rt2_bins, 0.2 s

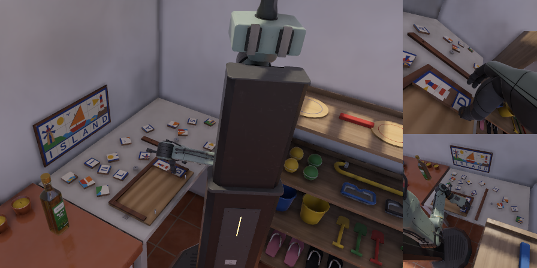R 261 236 64, 14 -8 -99, 87 -46 16, 66, tips 20 13 148, 31 99 150, 8 99 150, -13 48 79. Base. Camera -949 225 1145, 81 -6 -59, -1 -100 8

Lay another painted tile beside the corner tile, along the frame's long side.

0 150 124 136 134 139 128 107 128 128 128 128 128 128 128 128 128 128 128 128 128 128 128
